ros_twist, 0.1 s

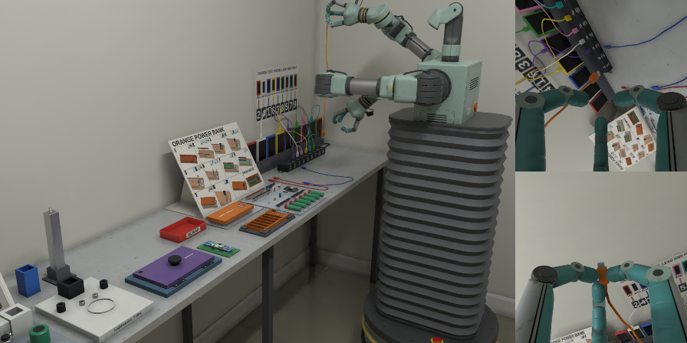R 545 -33 704, 100 0 7, 6 -50 -87, 11, tips 0 -13 132, 13 8 133, -12 3 131. L 471 -34 239, 73 0 -68, -68 0 -73, 36, tips 0 26 133, 23 -13 133, -23 -13 133. Base. Camera -401 1960 679, 52 -80 -29, -84 -54 0

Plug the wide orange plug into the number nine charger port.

right_twist: {linear: {x: 0.000, y: 0.000, z: 0.000}, angular: {x: 0.00, y: 0.00, z: 0.00}}
right_gripper: {position: 0.000}
right_thumb: {thumb_x: 0.000, thumb_y: 0.000, thumb_z: 0.000}
right_index: {index_x: 0.000, index_y: 0.000, index_z: 0.000}
right_middle: {middle_x: 0.000, middle_y: 0.000, middle_z: 0.000}
left_twist: {linear: {x: 0.000, y: 0.000, z: 0.000}, angular: {x: 0.00, y: 0.00, z: 0.00}}
left_gripper: {position: 0.036}
left_thumb: {thumb_x: 0.000, thumb_y: 0.000, thumb_z: 0.000}
left_index: {index_x: 0.000, index_y: 0.000, index_z: 0.000}
left_middle: {middle_x: 0.000, middle_y: 0.000, middle_z: 0.000}
cmd_vel: {linear: {x: 0.000, y: 0.000}, angular: {z: 0.00}}
